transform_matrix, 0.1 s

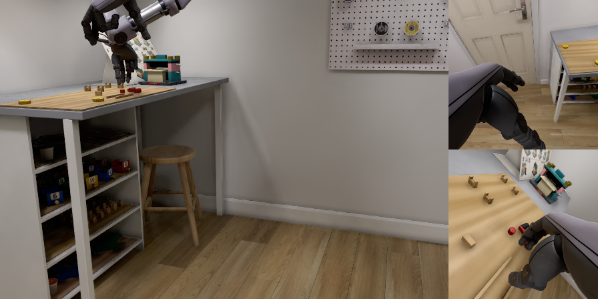R 176 -421 862, 0 0 -100, -31 -95 0, 50, tips 15 14 125, 23 79 125, 5 79 125, -11 40 66, -27 37 59. L 160 200 1010, -12 -41 -90, -98 22 3, 96, tips 15 10 124, 26 -104 125, 5 -104 126, -11 -40 66, -27 -38 59. Base. Camera 137 1211 998, -19 -95 -24, -98 20 -1
right matrix: 0.952 -0.305 0.000 0.176 -0.305 -0.952 0.001 -0.421 0.000 -0.001 -1.000 0.862; gripper: 0.050; thumb: 0.015 0.014 0.125; index: 0.023 0.079 0.125; middle: 0.005 0.079 0.125; ring: -0.011 0.040 0.066; little: -0.027 0.037 0.059
left matrix: -0.182 -0.976 -0.122 0.160 -0.886 0.216 -0.409 0.200 0.426 0.033 -0.904 1.010; gripper: 0.096; thumb: 0.015 0.010 0.124; index: 0.026 -0.104 0.125; middle: 0.005 -0.104 0.126; ring: -0.011 -0.040 0.066; little: -0.027 -0.038 0.059
base: 0.000 0.000 0.000

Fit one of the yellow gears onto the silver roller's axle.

right matrix: 0.952 -0.305 0.002 0.175 -0.305 -0.952 0.002 -0.421 0.001 -0.003 -1.000 0.862; ring: -0.012 0.040 0.065
left matrix: -0.181 -0.976 -0.122 0.160 -0.886 0.215 -0.410 0.200 0.426 0.034 -0.904 1.010; thumb: 0.015 0.011 0.123; index: 0.026 -0.105 0.125; middle: 0.005 -0.103 0.126; ring: -0.012 -0.040 0.065
base: -0.001 0.043 0.100
